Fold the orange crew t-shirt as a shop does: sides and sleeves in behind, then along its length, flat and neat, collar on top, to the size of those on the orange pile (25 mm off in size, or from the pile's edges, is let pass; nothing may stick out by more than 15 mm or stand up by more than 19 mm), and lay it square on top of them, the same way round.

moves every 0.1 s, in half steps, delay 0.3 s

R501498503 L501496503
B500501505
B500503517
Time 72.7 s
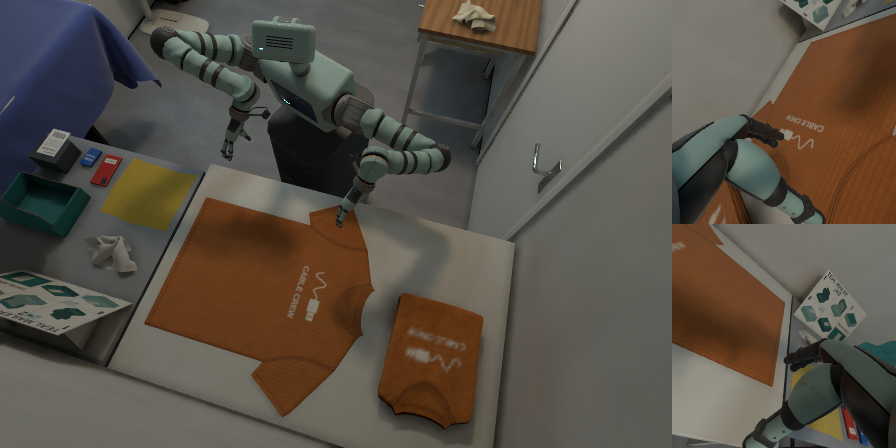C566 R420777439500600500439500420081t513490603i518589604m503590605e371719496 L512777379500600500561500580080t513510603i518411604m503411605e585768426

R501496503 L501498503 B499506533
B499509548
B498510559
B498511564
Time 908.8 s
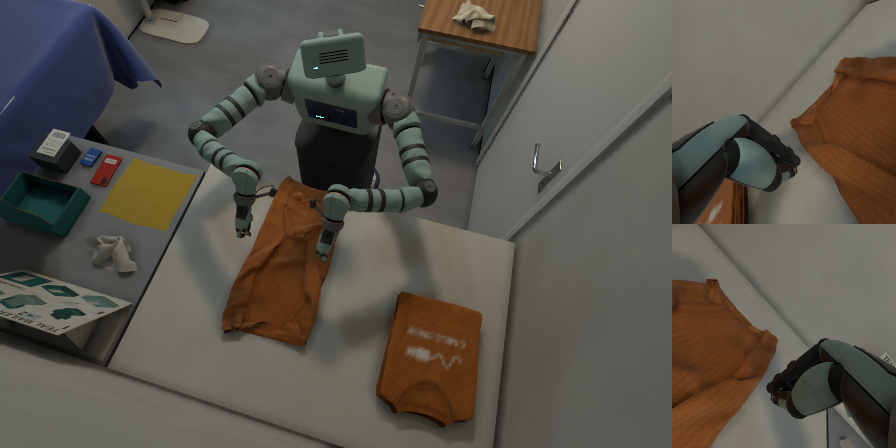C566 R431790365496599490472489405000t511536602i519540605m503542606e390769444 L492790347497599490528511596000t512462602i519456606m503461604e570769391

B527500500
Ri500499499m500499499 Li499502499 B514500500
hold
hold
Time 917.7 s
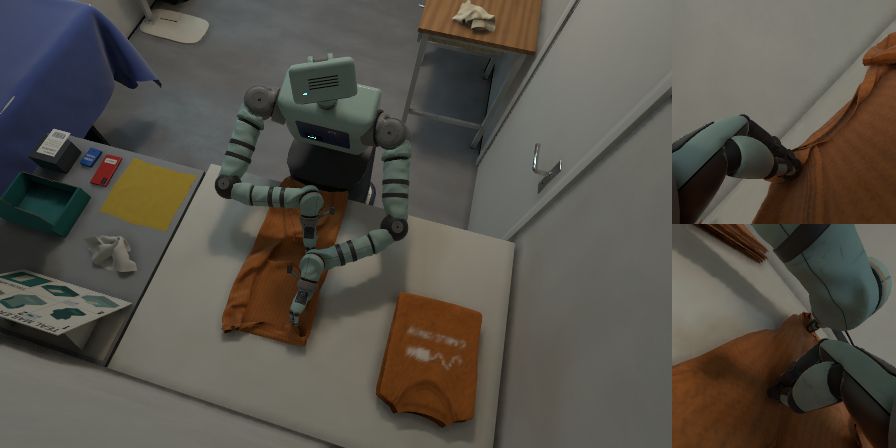C566 R481828365498598481491481402000t510540602i517535603m502540605e411792413 L470824304485585450524552582000t511461605i519461605m503461605e550793375

L494478494503502499500
L493476492505502499500t504479491m501508496
L494474490505500499500
L494474490505500499500
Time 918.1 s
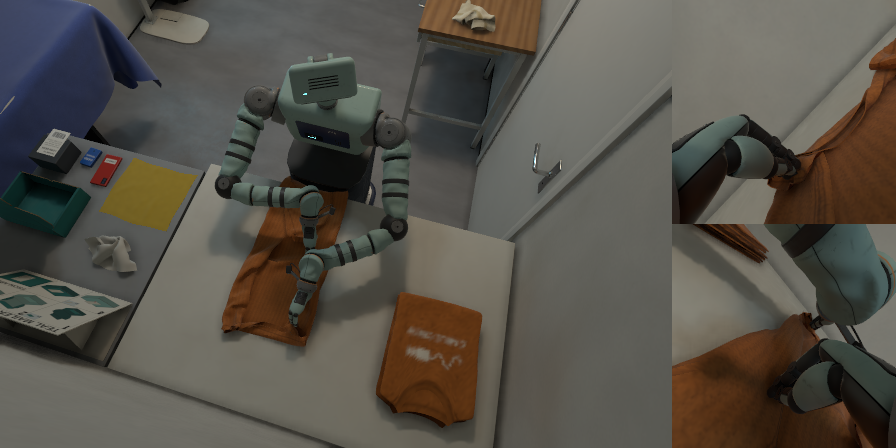C566 R481828365498598481491481402000t510540602i517535603m502540605e411792413 L469822303485585450524552582000t511461605i519461605m503461605e550791374

L496484495t502502500i499498501m501497500
Lt502503500m501496500
hold
L502496501t501500499i499502499m501499500
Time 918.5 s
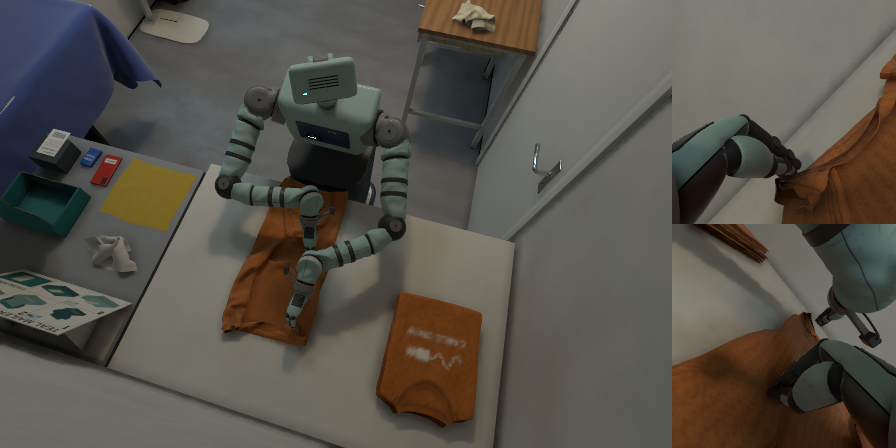C566 R481828365498598481491481402000t510540602i517535603m502540605e411792413 L468817300486588454525548584000t511460604i519461605m502462605e547787373

Lt501497499i499504499
Lt501497499
Li500503499
Lt500498499i500503499m499500500
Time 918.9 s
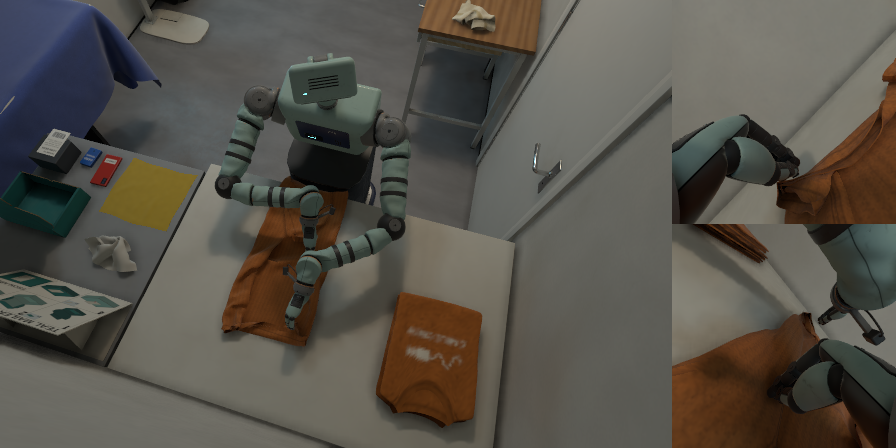C566 R481828365498598481491481402000t510540602i517535603m502540605e411792413 L468816300486588454525548584000t512463604i518457606m504459605e547787373

Lt500499499
hold
Lt500498499
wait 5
Li500502499m500499500
hold
Lt500498499
hold
hold
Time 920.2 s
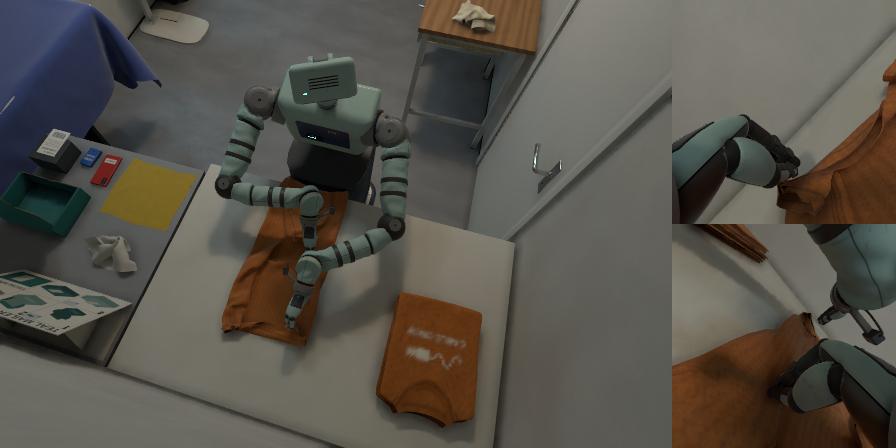C566 R481828365498598481491481402000t510540602i517535603m502540605e411792413 L468816300486588454525548584000t512463604i519457606m503459605e547787373

hold
Lt500499499
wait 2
L500496504
L504496509497498501500t500502500i500498501m500496501e504498498
L510496515495498501500t499514501i502488502m499487502
L511496518495500501500t499526501i501477501m498476502
L511498518495500501500t500526501i500477500m500479500
L508502514495500501500i499482498m501484499
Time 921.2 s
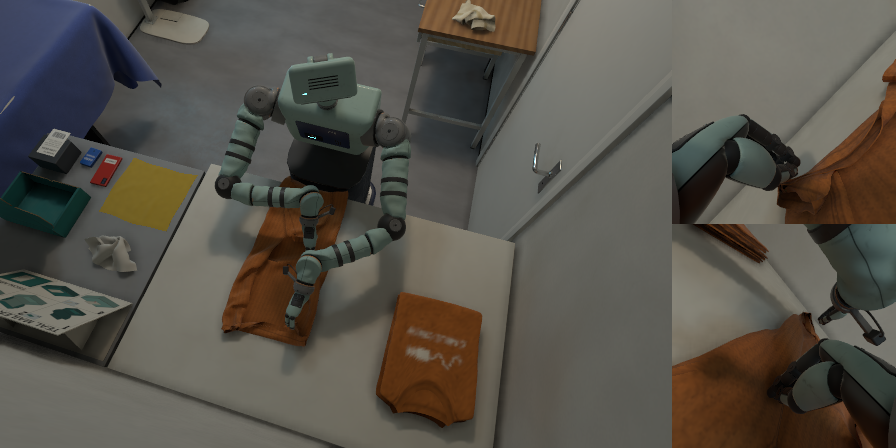C566 R481828365498598481491481402000t510540602i517535603m502540605e411793413 L468816300486587453524549584000t512463603i519457606m503459605e548787373

L506504513493500500500t501508500i498492498
L507504511493500500500t501502500
L509506512495500501500
L507508511495500501500
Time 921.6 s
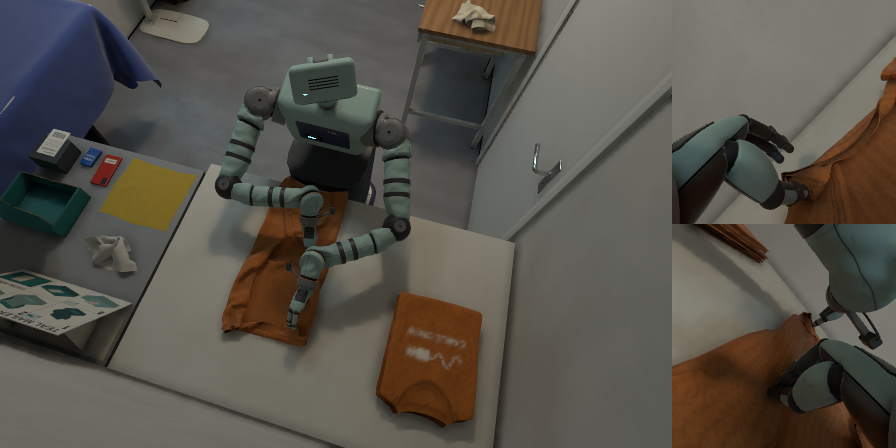C566 R481828365498598481491481402000t510540602i517535603m502540605e411793413 L470816303485585450524553582041t511488604i520433607m502435606e552789373

L506510510495500501500
L504514505i500501500
L500514500
L500508500
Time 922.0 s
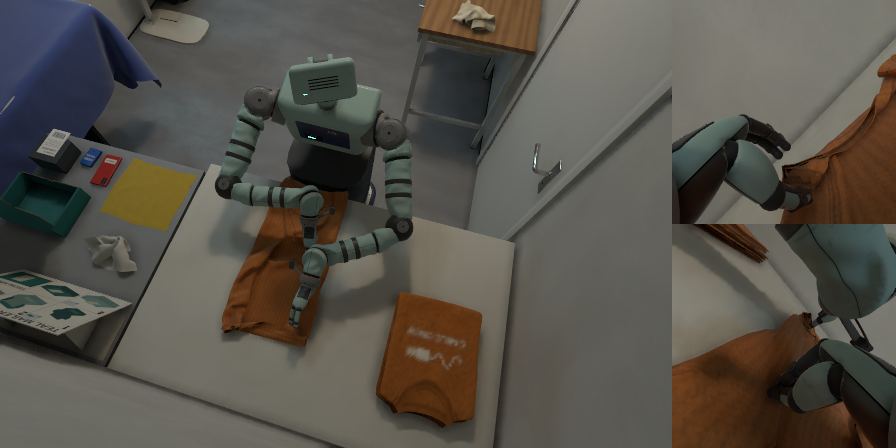C566 R481828365498598481491481402000t510540602i517535603m502540605e411793413 L472818306484582445523557579046t512490604i518431606m503431605e555792375

hold
L499498502
hold
hold
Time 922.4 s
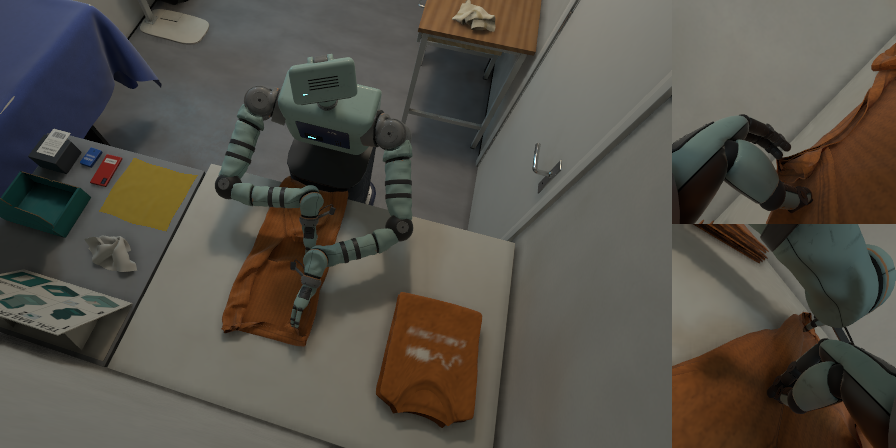C566 R481828365498598481491481402000t510540602i517535603m502540605e411793413 L472821306484582444523558578046t512490604i518432606m503431605e555794375

hold
L501496503
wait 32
L492500493
L487506486
L488506484
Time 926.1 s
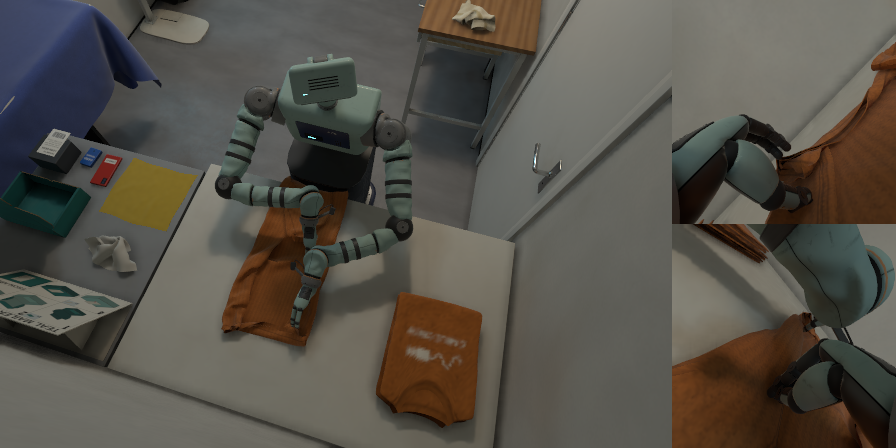C566 R481828365498598481491481402000t510540602i517535603m502540605e411793413 L472821306484582444523558578046t512490604i518432606m503431605e555794375

R499500502 L493500484
L496498484
L495498485499502502500e486488496
L495498485
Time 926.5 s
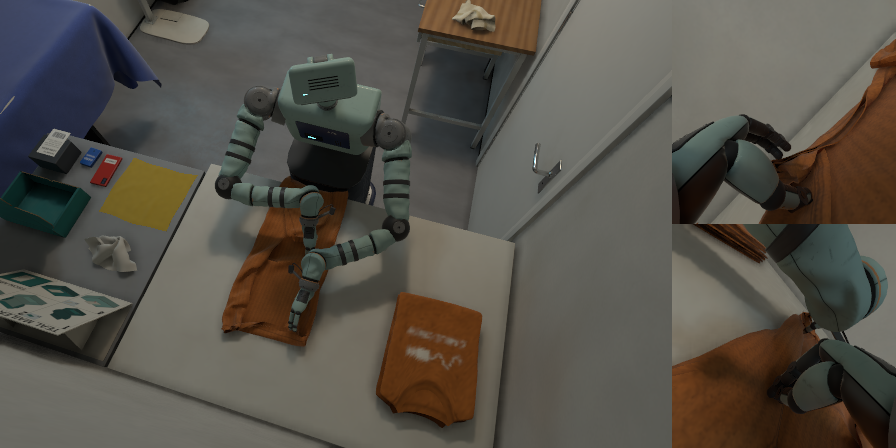C566 R481828365498598481491481402000t510540602i517535603m502540605e411793413 L470823303484582445523558578046t512490604i518432606m503431605e552794375

L496496486
Lt500499500
L500496500
hold
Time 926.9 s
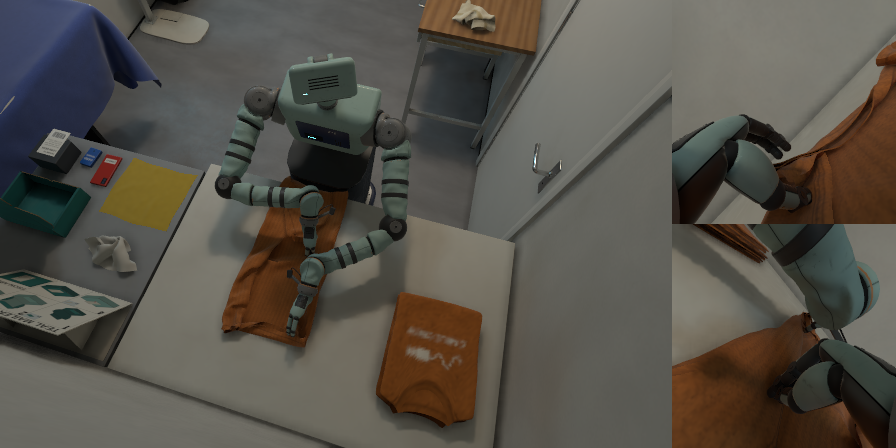C566 R481828365498598481491481402000t510540602i517535603m502540605e411792413 L469823299483581444523558578046t512490604i518432606m503431605e549792375

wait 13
L500498500t500499500i500501500m501501500
L499498497499498497500t500495500i500505500m501505500
hold
L499498502500500500500t500495500i500506500m500505500
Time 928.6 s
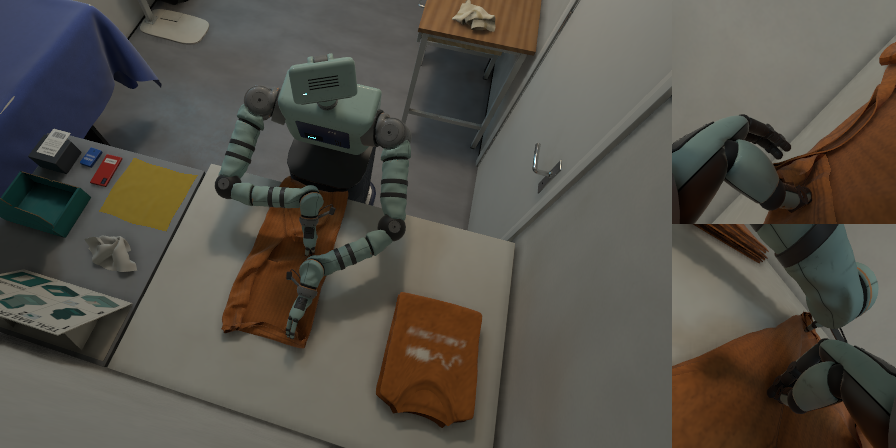C566 R481828365498598481491481402000t510540602i517535603m502540605e411793413 L469823298483581444523558578045t512490604i518432606m503431605e548792374

L501500503t500496500i500507500m500505500
L501500505t500496500i500507500m500505500
L500500507t500496500i500507500m500505500
L500500507t500496500i500507500m500505500
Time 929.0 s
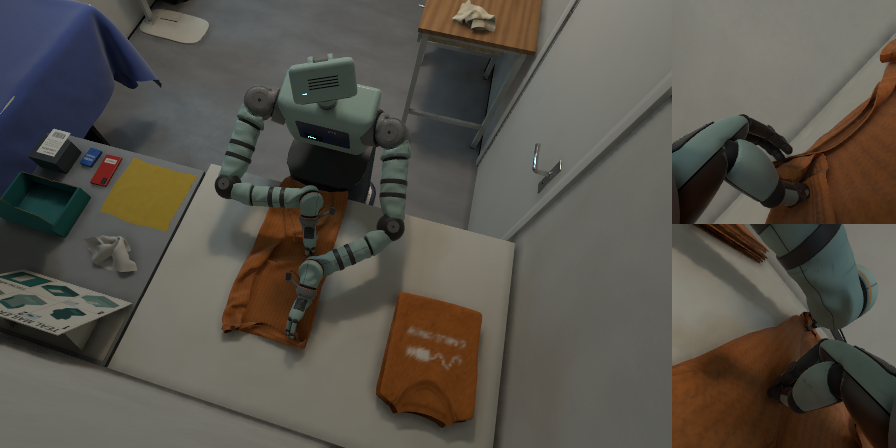C566 R481828365498598481491481402000t510540602i517535603m502540605e411792413 L469823297484581444523558578035t512485604i518438606m504437605e547792374

L500500507t500496500i500507499m500505500
L502500508t500496500i500507499m500505500
L502500508t500495500i500507500m500506500
L502500508t500495500m500506500
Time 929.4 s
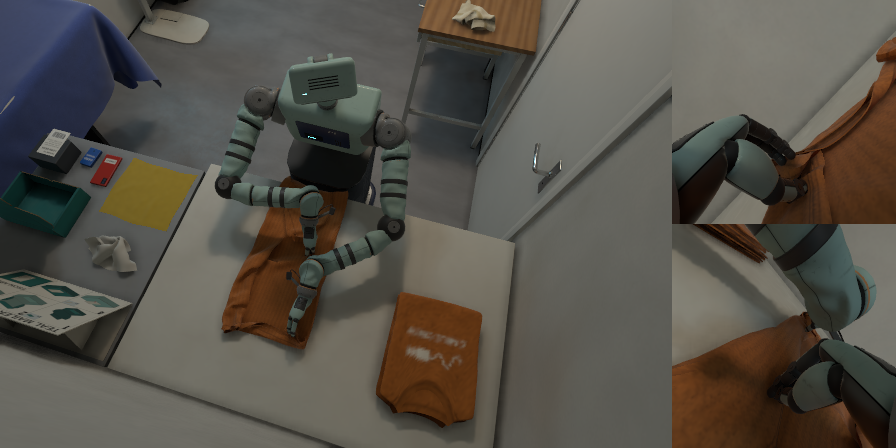C566 R481828365498598481492481402000t510540602i517535603m502540605e411793413 L469824298484581444523558578025t512482604i518445606m504442605e548792375

L502500508t500495500i500505500m500506500
L503500506t500495500i500507499m500506500
Lt500495500m500506500
L501498503t500495500i500506499m500506500
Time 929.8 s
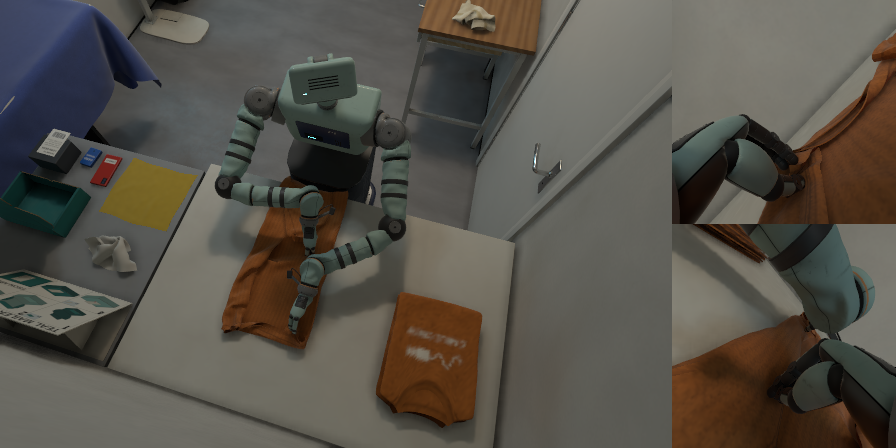C566 R481828365498598481492481402000t510540602i517535603m502540605e411792413 L469825300484581444523558578012t513476605i518454606m504450606e549793375

Lt500495500m500506500
Lt500494500m500506499
Lt500493499m500506499
Li499502499m500504498
